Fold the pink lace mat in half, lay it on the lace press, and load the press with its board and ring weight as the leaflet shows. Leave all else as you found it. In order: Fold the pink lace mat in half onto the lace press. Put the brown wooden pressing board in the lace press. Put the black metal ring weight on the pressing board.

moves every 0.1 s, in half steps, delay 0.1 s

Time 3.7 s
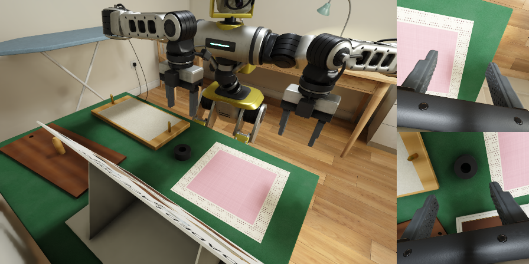C536 R490579381500600500579500439069e437532430 L565584358500600500579500439065e631539385

R513514491500536500500 L489508483500536500500
R511512489500536500500 L489508483500536500500
R511512489500534500500 L491508485500534500500
R511514489500534500500 L491508485498534500500
R513514489498534500500 L489508483498534500500
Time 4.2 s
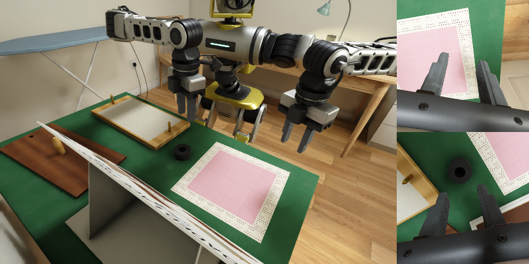C536 R493582378500600500554500416038e441532428 L562586354500600501554500416038e628537382

R513512489498534500500 L489510483500534500500
R511512489500534500500 L489508485500536500500e487488491
R511512489500534500500 L491508485500536500500
R513512491500536500500 L491508485500534500500
R513512491500536500500 L489510483500534500500
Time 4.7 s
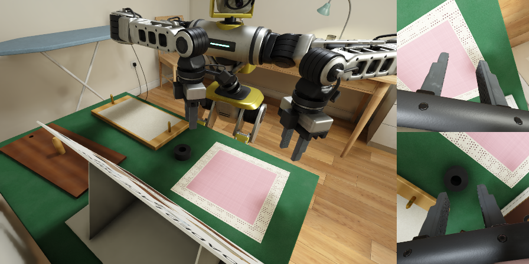C536 R496586376500600500524500403038e445533425 L559589349500600500523500403038e624535379

R513512489500534500500 L489508483500534500500
R511514489498534500500 L489508483500534500500
R511514489498534500500 L489508485500534500500
R511512489500534500500 L489508485498534502500
R513512489500534498500 L491508485500536502500
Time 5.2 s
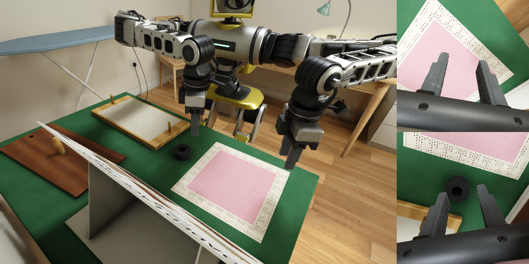C536 R500589373499600500490500400038e449534423 L556591344500600500491500400038e620534376

R513514491500534498500 L491510483500536500500e485492491
R511516491500536500500 L489512483500534500500
R513522489500536500500 L489518483500534500500
R513532489500532500500 L491528485500534500500
R509552491500526500500 L493548489498526500500
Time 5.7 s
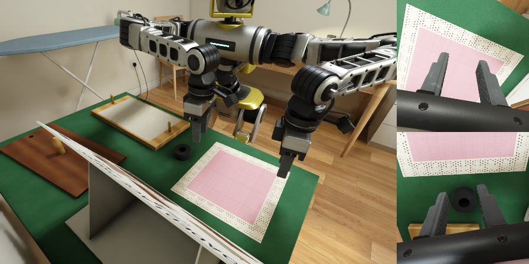C536 R503594370500600500458500409038e453536421 L553594340500600501458500409038e616533373

R506570496500518500500 L495566492498516500500
R502568498 L498568496500508500500
R500554500 L498554498e494508494
R500530500 L500530500
hold
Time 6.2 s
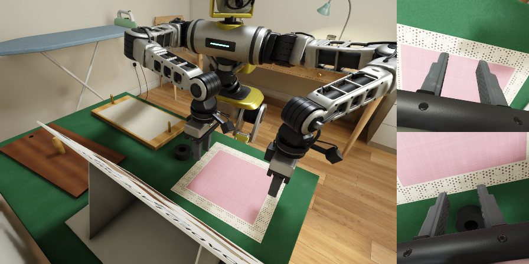C536 R505610369500600500445500416038e455544419 L552610338500600500445500416038e613537371

hold
hold
hold
R500518500 L500518500
R500536500 L500536500500502500500
R500540500 L500540500
